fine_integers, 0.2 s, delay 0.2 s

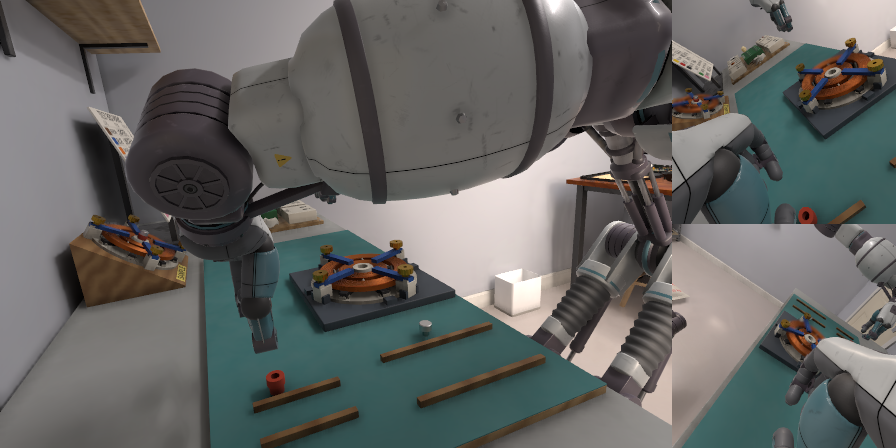R 640 -316 123, 0 0 -100, -1 100 0, 17, tips 24 32 133, 25 84 135, 9 54 92. L 891 217 89, -2 0 -100, 8 100 0, 17, tips 25 -32 134, 25 -85 136, 9 -54 92. Base. Camera 923 626 313, -30 -92 -25, -94 33 -9
64020,-31606,12253,85,-31371,-71,1689,2441,3168,13304,2548,8410,13476,888,5384,9230,89141,21676,8866,-1254,-31189,-8,1727,2464,-3180,13363,2526,-8498,13559,877,-5396,9237,0,0,0

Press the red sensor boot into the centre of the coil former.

64050,-31611,12350,92,-31372,-79,1677,2360,3225,13307,2511,8410,13466,889,5385,9241,91069,22490,8961,108,-31409,3,1686,2456,-3189,13362,2515,-8509,13548,878,-5396,9249,1,-2,2
